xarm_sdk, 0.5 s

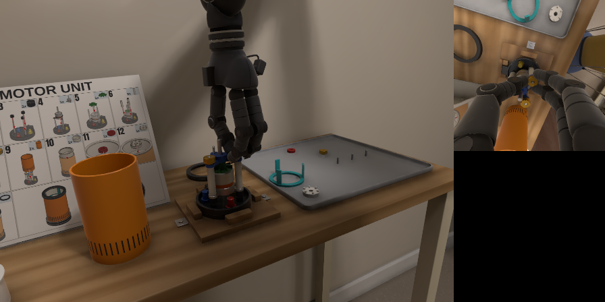R 531 -71 130, -1 -1 -100, -99 17 1, 5, tips 0 -12 176, 15 16 177, -15 15 177. Base. Camera 163 308 307, 68 -66 -32, -71 -70 -7
arm.set_servo_cartesian([531.0, -70.9, 129.7, 179.6, -0.4, -99.6])
arm.set_gripper_position(28)
arm.move_thumb(0.0, -12.3, 175.8)
arm.move_index(15.2, 15.9, 176.7)
arm.move_middle(-15.2, 14.6, 177.0)
base.move(0.0, 0.0, 0.0)

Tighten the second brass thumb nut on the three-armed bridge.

arm.set_servo_cartesian([529.8, -72.0, 130.2, 179.6, -0.3, -116.7])
arm.set_gripper_position(0)
arm.move_thumb(0.0, 14.3, 160.8)
arm.move_index(15.2, -4.0, 168.6)
arm.move_middle(-15.2, -6.5, 167.7)
